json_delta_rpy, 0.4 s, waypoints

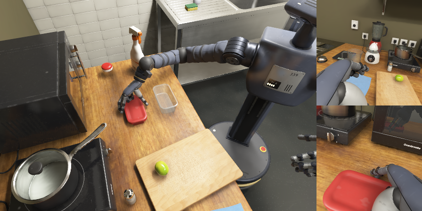R 436 -582 22, 34 34 -87, 71 -71 0, 96, tips 9 -19 120, 22 112 122, 5 112 124, -10 42 58, -22 41 52. L 506 47 259, 1 -76 -66, -95 20 -24, 96, tips 15 12 123, 21 -106 124, 4 -106 125, -13 -107 122, -28 -104 102. Camera 927 -185 782, -56 -30 -77, -45 89 -1

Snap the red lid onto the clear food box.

{"right": {"position": {"x": 0.0, "y": 0.0, "z": 0.2}, "grip": 0.89, "thumb": {"thumb_x": 6.1, "thumb_y": 8.6, "thumb_z": 3.6}, "index": {"index_x": 1.1, "index_y": -7.1, "index_z": 3.2}, "middle": {"middle_x": 1.3, "middle_y": -16.4, "middle_z": 1.4}, "ring": {"ring_x": -0.1, "ring_y": -1.0, "ring_z": 7.8}, "little": {"little_x": 0.6, "little_y": -1.8, "little_z": 7.1}}, "left": {"position": {"x": 0.1, "y": 0.0, "z": 0.0}}}
